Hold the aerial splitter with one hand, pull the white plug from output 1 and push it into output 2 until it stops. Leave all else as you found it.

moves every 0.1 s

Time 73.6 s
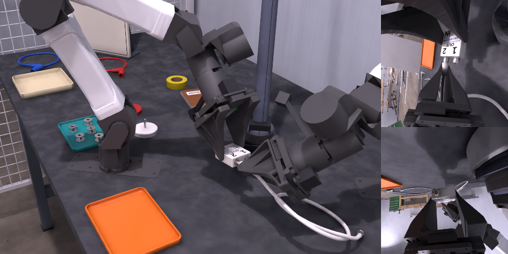C530 R520615420539569439581505558044 L521609411415553503552581526011

R504495500500501498500 L497494503501501502500
R504494499 L497494504501502502500
hold
hold
R509489495497502494500 L498493510502505503500
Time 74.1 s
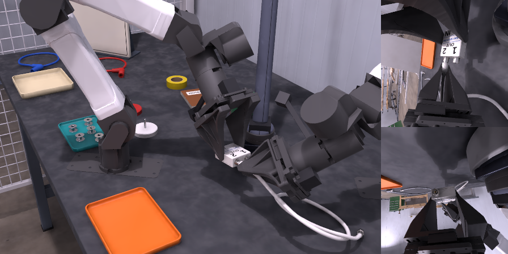C530 R520615419539569439582505558044 L520609411415553503552582525011

R514484491495504491500 L498491516503508504500
R518479486492505487500 L498489522505512505500
R523474482490507484500 L499487528506515505500
R528467477487508480500 L500486535507518506500
R532460473485510477500 L501484541509521506500
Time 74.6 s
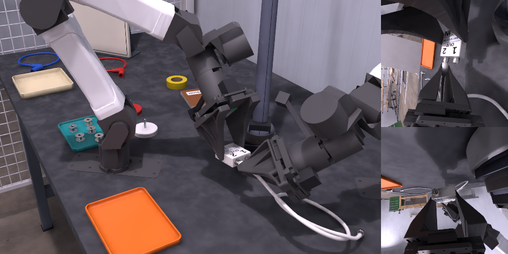C530 R520615419539569439582504557044 L520609412415552504551582525011

R536453468483512473500 L503482547510524507500
R540445463481515469500 L504480554512527507500
R544433456478518464500 L507478564513531507500
R549421449475522459500 L509475573515536508500
R552409443473525454500 L513472582517540509500
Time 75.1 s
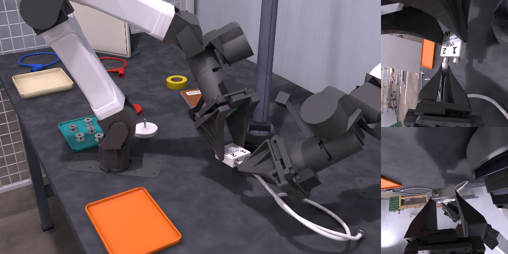C530 R521615419539568439582504557044 L520608412414552505551582525011

R554399438470528449500 L516469591519544509500
R555388433468531445500 L519467599521548510500
R556379429466534442500 L522465605522552510500
R557377428466534441500 L523465606
R556377429465534441500 L524465605522553510500
